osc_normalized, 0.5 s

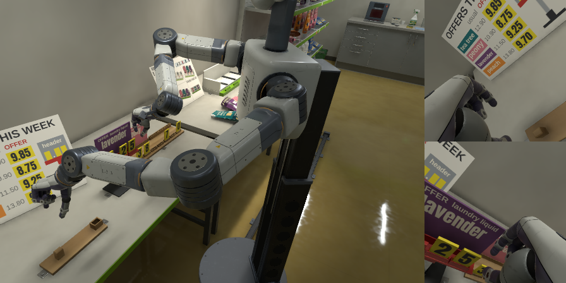R 498 -121 238, 17 -17 -97, 70 -67 24, 9, tips 15 29 124, 16 64 125, 7 44 67, -10 41 60, -22 40 54. L 706 251 192, 17 20 -97, -82 57 -2, 32, tips 15 -14 124, 15 -79 125, 6 -43 74, -10 -40 66, -21 -39 60. Base. Camera 382 920 831, -14 -84 -52, -99 12 8

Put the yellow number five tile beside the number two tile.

[-0.371, -0.079, 0.150, 0.000, 0.000, 0.000, 0.83, 0.000, 0.000, 0.000, 0.000, 0.000, 0.000, 0.000, 0.001, 0.008, 0.001, 0.001, 0.005, -0.004, 0.001, 0.008, 0.000, 0.000, 0.000, 0.000, 0.000, 0.000, 0.33, 0.000, 0.000, 0.000, 0.000, 0.000, 0.000, 0.000, 0.000, 0.000, 0.000, 0.000, 0.000, 0.000, 0.000, 0.000, 0.000, 0.000, 0.000]
